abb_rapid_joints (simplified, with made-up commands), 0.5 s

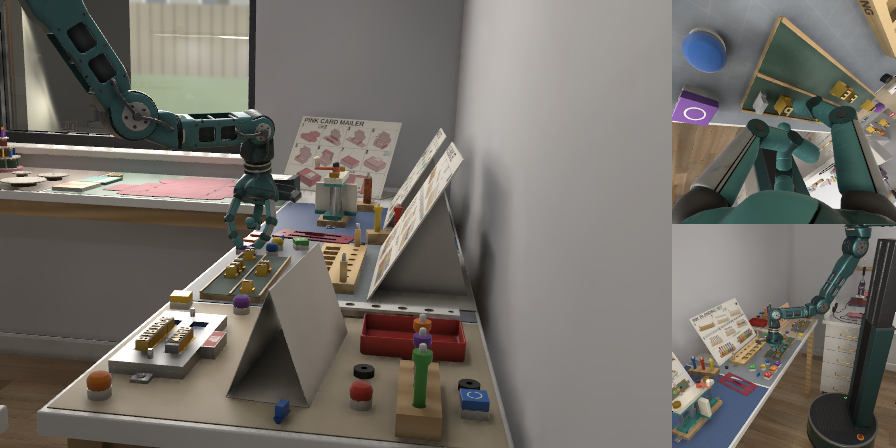R joints -18 25 67 12 -83 130, 488 106 48, -15 -39 -91, -34 -84 42, 33, tips 0 30 107, 19 11 152, -20 12 153. Torso joints 831. Base. Camera 282 -1251 372, 27 94 -20, 96 -27 4
MoveAbsJ [-18.1,25.3,67.3,11.5,-82.6,129.8], v10, fine, tool0;
g_MoveTo 33.2;
Set_thumb [0.0,29.6,106.6];
Set_index [18.6,10.7,152.2];
Set_middle [-20.4,11.8,153.0];
Set_torso [831.0];
Set_base [0.0,0.0,0.0];

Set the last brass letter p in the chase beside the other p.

MoveAbsJ [-17.9,25.6,63.7,11.6,-79.1,129.4], v30, fine, tool0;
g_MoveTo 32.7;
Set_thumb [0.0,29.7,106.1];
Set_index [18.9,10.3,152.1];
Set_middle [-20.6,11.7,153.0];
